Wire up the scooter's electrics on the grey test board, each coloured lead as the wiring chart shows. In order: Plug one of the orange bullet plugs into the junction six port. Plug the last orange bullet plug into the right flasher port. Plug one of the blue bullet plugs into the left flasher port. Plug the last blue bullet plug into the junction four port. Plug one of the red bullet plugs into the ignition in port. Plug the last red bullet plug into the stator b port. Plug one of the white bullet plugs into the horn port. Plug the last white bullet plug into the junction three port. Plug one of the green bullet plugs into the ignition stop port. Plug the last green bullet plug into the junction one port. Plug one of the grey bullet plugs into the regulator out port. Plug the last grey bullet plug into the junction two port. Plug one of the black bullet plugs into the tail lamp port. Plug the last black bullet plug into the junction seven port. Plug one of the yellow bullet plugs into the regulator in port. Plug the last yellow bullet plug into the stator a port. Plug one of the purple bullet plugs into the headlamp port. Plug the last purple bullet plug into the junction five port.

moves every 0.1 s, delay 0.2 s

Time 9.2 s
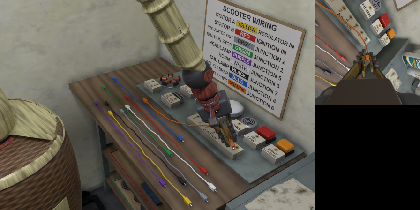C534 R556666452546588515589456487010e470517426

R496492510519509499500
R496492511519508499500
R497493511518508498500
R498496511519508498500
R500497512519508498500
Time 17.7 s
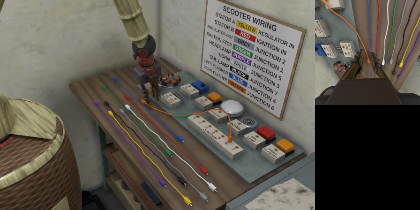C534 R490679531503595532414519453021e452523470

R490509513501503507500
R494505506501501503500
hold
hold
hold
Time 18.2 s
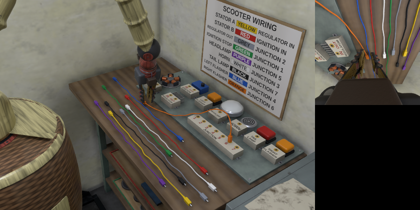C534 R486684537494594534409509459021e454529474

hold
hold
hold
R501498498
hold
hold
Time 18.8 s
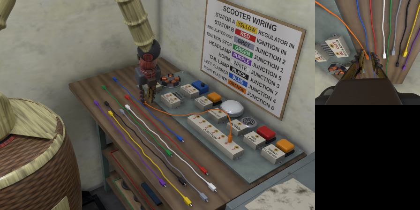C534 R486684537494594534409509460021e455529473

hold
R499504508499493502500
R499509516498485504500
R500513520497482504500
R500513519497483504500
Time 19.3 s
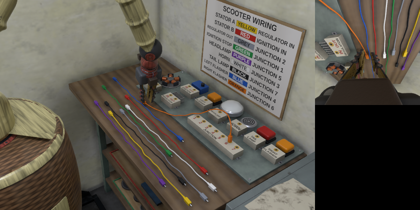C534 R486686540488594532413506450021e457533476

R496512514498489503500
R494512508
R495510503
R498508500
R500504499
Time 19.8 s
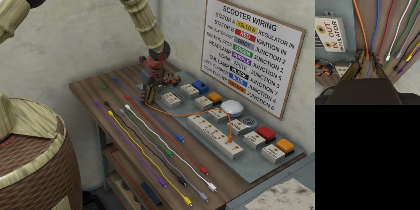C534 R485693547479594526423500437021e458543482

R500502498501500500479
hold
R499503498
hold
hold
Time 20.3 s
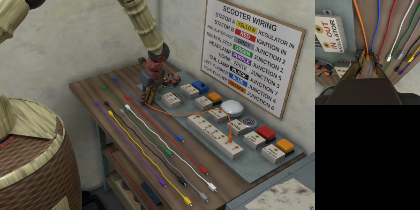C534 R485694548480594527423502437016e459544482

hold
hold
hold
hold
hold
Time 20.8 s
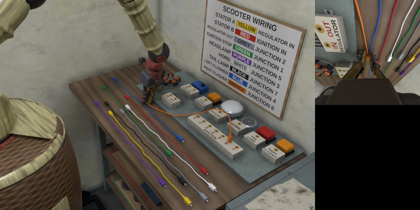C534 R485694548481594527423502437011e459544482

R500491494501499499500
R502479491503497497500
R509469489506494492500
R513468485507491488500
R517470482507490485500
R521472480505489484500
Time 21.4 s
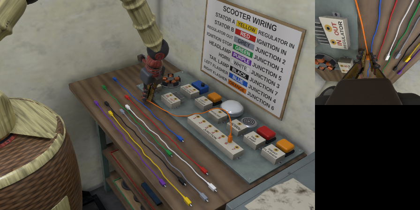C534 R487686545486594532427512433011e457533476

R525474477502489483500
R527475476500490483500
R529476474498490483500
R531477473497490483500
R534478471495491482500
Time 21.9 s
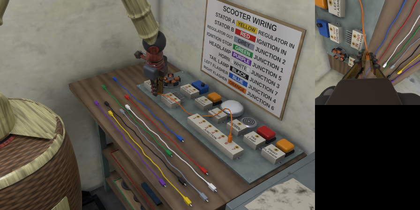C534 R500673534507593537448535422011e453521465

R536479469494492482500
R539480469493492482500
R540481467492493483500
R542483465492494483500
R543485464492494483500
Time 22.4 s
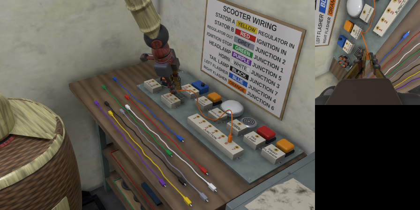C534 R518662519530590531473539412011e455512458

R544488462492495483500
R544488461492495483500
R544490462492496483500
R544491463492496484500
R545494464493496484500
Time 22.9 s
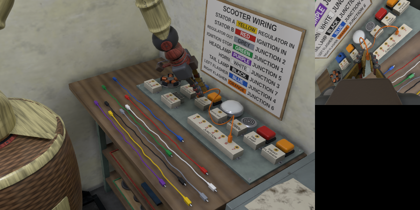C534 R542655501552582524493532405011e462509453

R546495465494496484500
R545498464495496485500
R545499465496495485500
R544503465497493484500
R543506466497491484500
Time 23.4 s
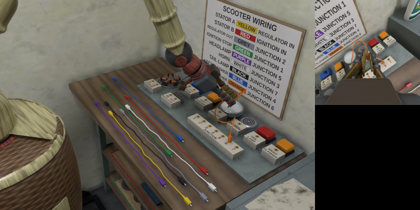C534 R565653483571568520508521402011e472516444

R542511468498489484500
R539514470499488484500
R533519474501486485500
R527522479501484486500
R520524485501483487500
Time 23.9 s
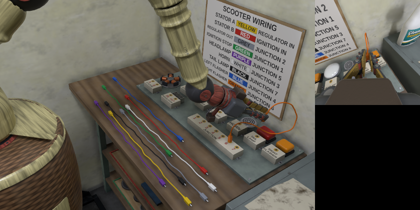C534 R588658466582548531529511405011e488534430

R514525489501484488500
R508524494501489492500
R504521498500494496500
R501512500
R498504500500499499500
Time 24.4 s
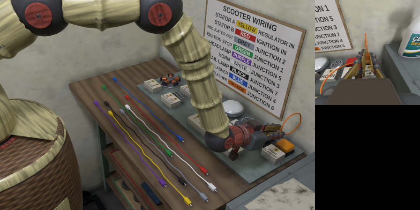C534 R598671460580532551553505415011e497556418

hold
hold
hold
hold
R498498501
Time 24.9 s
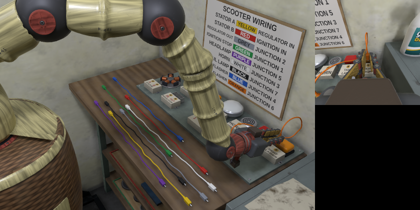C534 R598674460579531552554504416011e497558417

R498497502
hold
hold
hold
hold
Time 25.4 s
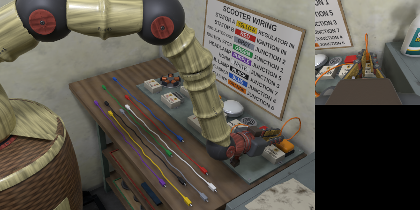C534 R598673460579531552554504416011e497558418

R498508500
R498516500499500500500
R498517500
R499510500
R498505500
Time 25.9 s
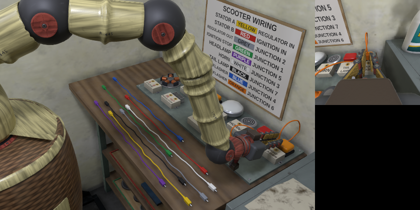C534 R598679460579532552554503416011e498562418

R498505500
R498506500
R497509499
R497512499
R497515499
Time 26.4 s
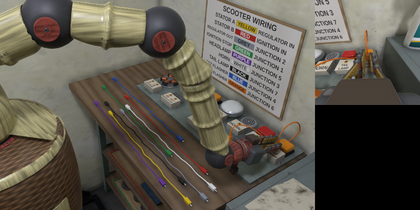C534 R598682460580530552554503416010e498566418

R497514499
R497509499
R497503499
R498497500
R498495500
